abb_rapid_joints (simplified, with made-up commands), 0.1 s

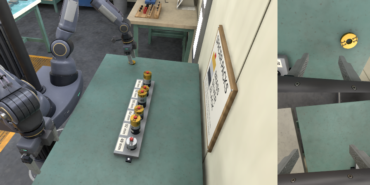R joints 17 -4 -12 103 -19 72 -24, 311 -431 1063, 0 0 -100, 0 100 0, 110. L joints 16 17 -6 111 -21 37 -8, 426 362 927, 19 0 -98, 1 100 0, 65. Torso joints 511. Base. Camera 670 -739 1666, -13 73 -67, 98 19 1
T_ROB_R: MoveAbsJ [16.5,-3.8,-11.7,102.6,-19.3,72.3,-23.7], v10, fine, tool0;
T_ROB_R: g_MoveTo 110.0;
T_ROB_L: MoveAbsJ [16.1,16.7,-5.6,110.7,-21.3,36.6,-8.2], v10, fine, tool0;
T_ROB_L: g_MoveTo 64.5;
Set_torso [511.4];
Set_base [0.0,0.0,0.0];

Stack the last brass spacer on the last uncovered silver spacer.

T_ROB_L: MoveAbsJ [24.4,17.2,-5.5,108.8,-16.8,34.8,-18.8], v400, fine, tool0;
